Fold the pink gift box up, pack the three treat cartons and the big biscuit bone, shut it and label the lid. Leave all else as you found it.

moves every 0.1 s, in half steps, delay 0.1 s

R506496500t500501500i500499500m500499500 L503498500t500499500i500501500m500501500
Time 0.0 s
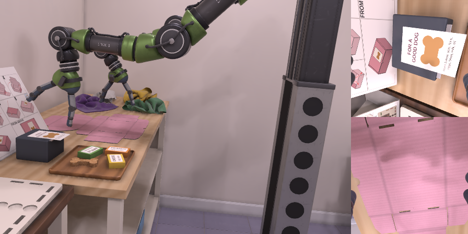C513 R437568624500600500401500513126t500425646i512574647m488574647e501482615 L402559515453588506587548488126t500575645i512426647m488426647e499496502

R496500496499508507500t500502501i500498501m500498501 L499500504506492503500t500497501i500502501m500502501
R480504493498522517500t500508503i500494502m500494502 L492504512515480508500t500491503i500507502m500507502
R465508488496536526500t500503500i500499500m500499500 L488506516525468511500t500497501i500501501m500501501
R455508487496544531500t500510503i500493502m500493502 L487508521529460513500t500491503i500508502m500508502
R453506487495548533500t500499498i500499499m500499499 L487508521532458512500t500501498i500501499m500501499
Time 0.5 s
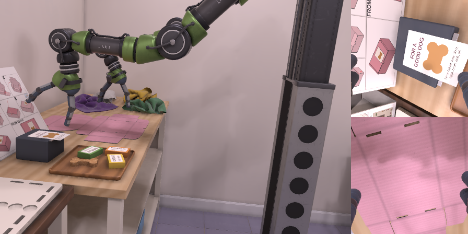C513 R433569623492600499403492525122t500431647i512570648m488570648e502484615 L400560517449585508586552502123t500569647i512430648m488430648e499497502

R453504487492552533500t500501498i500498499m500498499 L487506521533456511500t500500498i500502499m500502499
R453500487489554530500i500500498m500500498 L488504519534456509500i500500498m500500498
R454496488487554529500t500502499i500498499m500498499 L490502518536454508500t500498499i500503499m500503499
R457494488486556528500t500504499i500497499m500497499 L491502516539454505500t500496499
R461492489484556526500t500505500i500496500m500496500 L492500515540452504500t500496500i500504500m500504500
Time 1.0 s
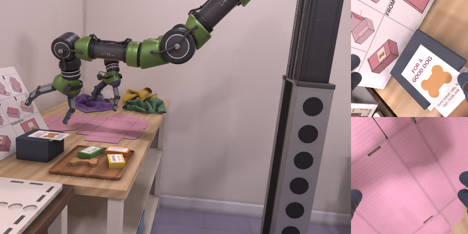C513 R423570621471596501422476557115t500433646i512566647m488566647e507490616 L397561521441580509576552539115t500567646i512435647m488435647e502500500

R464490489480556525500t500505500i500496500m500496500 L495500514540452501500t500495500i500504500m500504500
R466486491477556522500t500506500i500495500m500495500 L498500514540452498500t500495500i500504500m500504500
R470486492474558520500t500505500i500495500m500495500 L499498513540452498500t500495500i500504500m500504500
R473484492473558518500t500505500i500495500m500495500 L499496510541452496500t500495500i500504500m500504500
R477484493471558517500t500505500i500495500m500495500 L500498508541452494500t500495500i500504500m500504500
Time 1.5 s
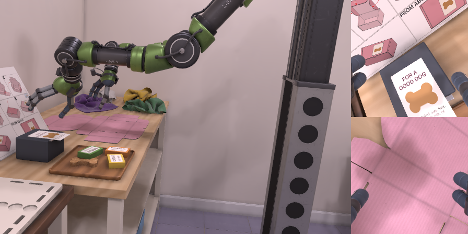C513 R415568619458591502454476586100t500442645i512559647m488559647e513496616 L395561524438577510557537573102t500560646i512440647m488440647e506502499

R480480493468556514500t500505500i500495500m500495500 L500496508543454491500t500495500i500505500m500505500
R483480492465556515500t500505500i500495500m500495500 L502496510545454489500t500495500
R485478492462556512500t500505500i500495500m500495500 L503496508546454488500t500495500i500505500m500505500
R487478494461556511500t500505500i500495500m500495500 L506496508547454486500t500495500i500504500m500504500
R490476493458554511500t500505500i500495500m500495500 L506492508547454486500t500495500i500505500m500505500
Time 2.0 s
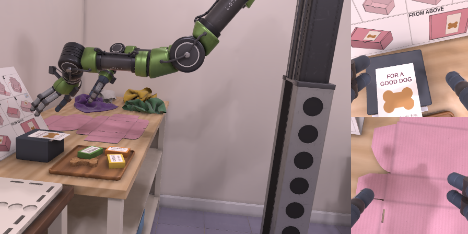C513 R410565617450587501492495600086t500449645i512552647m488552647e520501616 L395561526440579513531508595089t500552646i512447647m488447647e509505497

R493474493457552509500t500505500i500495500m500495500 L506492508547456483500t500495500i500504500m500504500
R495474490455548508500i500495500m500495500 L507492507547456483500t500495500i500504500m500504500
R498478493463538505500t500504500i500497500m500497500 L506494505537466485500i500504500m500504500
R500486494t500510500i500492500m500492500 L506494503524478492500i500505500m500505500
Rt500504500i500497500m500497500 Lt500496500i500503500m500503500
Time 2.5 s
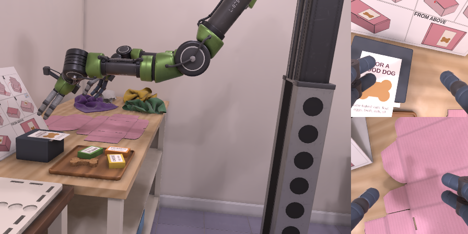C513 R408560616445584494524523594073t500455645i512546647m488546647e526506616 L396560527444580520502477597076t500546646i512453647m488453647e513507496

R501496499496504502500t500498500i500499500m500499500 Lt500490499i500506500m500506500
Ri500502500m500502500 Lt500497500i500502500m500502500
R503498500 Lt500503500i500501500m500501500
Li500499500m500499500
hold
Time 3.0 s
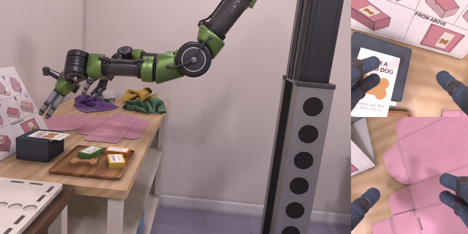C513 R408560616445583493527526593071t500455645i512544647m488544647e527507615 L396560528444580521499474597069t500543645i512457647m488457647e514508496

hold
R506496500 L504496501
hold
hold
hold
hold
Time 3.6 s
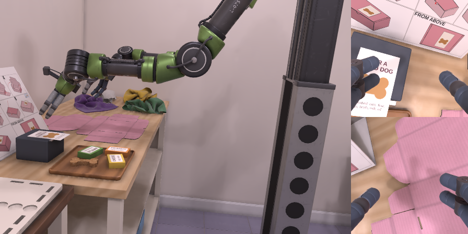C513 R408560616445583493527526593072t500455645i512544647m488544647e528507615 L396560528444580521500474597071t500545645i512456647m488456647e514508496

B500499500
B500494501
L503498500 B499484502
B499472504
L506496508500500500500 B499461505
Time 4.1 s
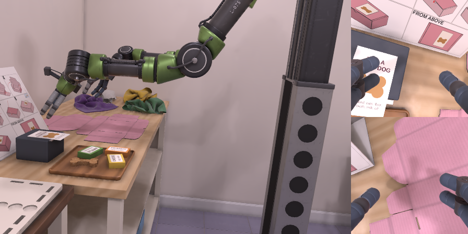C513 R409560618445583493527525593072t500455645i512544647m488544647e528507618 L397560530444580521499474596071t500545645i512456647m488456647e514508498

B498452506
B498445506
B498440507
L501498499 B498436508
B498435508
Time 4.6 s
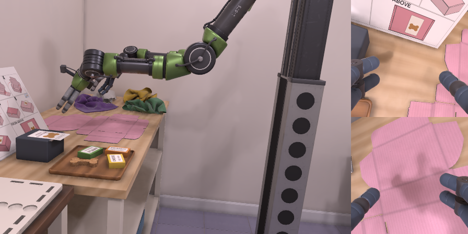C513 R412560642445583492524526594072t500455645i512544647m488544647e531507642 L402560554443580520497474596072t500545645i512456647m488456647e520508522

B498436508
B498439507
B498444507
B498451506
B499459505
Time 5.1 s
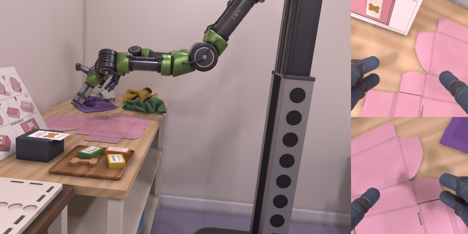C513 R414560670445583490522526594072t500455645i512544647m488544647e533507673 L407559581443580518494474596072t500545645i512456647m488456647e525508552

B499469504
B499480503
B499491501
hold
hold
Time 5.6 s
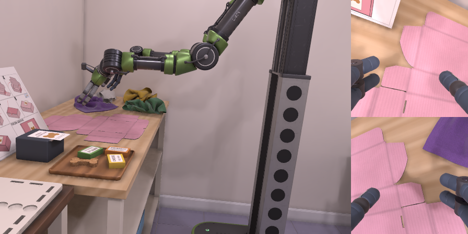C513 R415560679445583489521526594072t500455645i512544647m488544647e534507686 L408560591443580518493474596072t500545645i512456647m488456647e528508566

hold
hold
hold
hold
R503508500e494506500 L503506500e494506500
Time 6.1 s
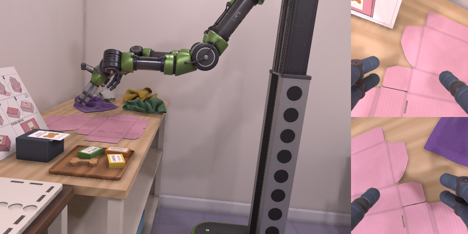C513 R415560679445583490521526594072t500455645i512544647m488544647e534507686 L408560590443580518493474596072t500545645i512456647m488456647e528508566

R503522497e494522500 L503524497e494522500
R503542497e494538500 L503542497e494538500
R501554499e494548500 L501554499e494548500
R501556501e494552500 L501554501e494552500
R501544501e496548502 L501544501e494548500
